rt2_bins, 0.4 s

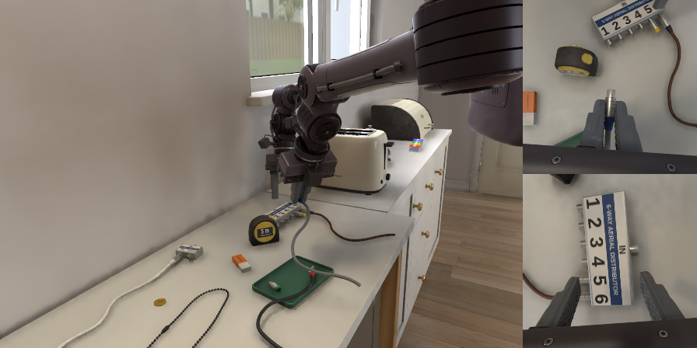R 565 -188 60, -1 33 -94, 87 -47 -17, 63. L 511 31 137, 22 -42 -88, -89 -46 0, 10. Base. Camera 457 796 422, 17 -94 -29, -99 -16 -5

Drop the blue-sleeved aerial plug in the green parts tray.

0 127 126 128 128 128 128 108 129 183 125 129 129 71 255 128 128 128
